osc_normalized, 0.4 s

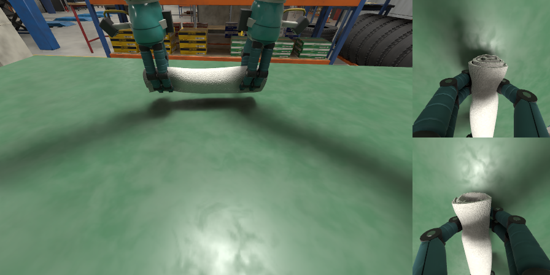R 557 -97 880, 6 7 -100, -100 -7 -7, 25, tips 0 -32 146, 12 11 148, -12 9 148. L 546 96 879, 7 -5 -100, 100 5 7, 16, tips 0 26 147, 12 -7 148, -12 -7 148. Base. Head 0 43. Camera 191 0 1039, 73 0 -68, 0 -100 0

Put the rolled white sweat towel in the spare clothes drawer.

[-0.023, -0.101, 0.201, 0.000, -0.003, 0.073, 0.85, 0.000, -0.026, 0.006, 0.000, -0.030, 0.003, 0.000, -0.018, 0.007, -0.072, -0.104, 0.204, -0.003, -0.005, 0.076, 1.00, 0.000, -0.147, -0.065, 0.000, 0.095, -0.059, 0.000, 0.095, -0.058, 0.000, 0.000, 0.000, 0.000, 0.000]
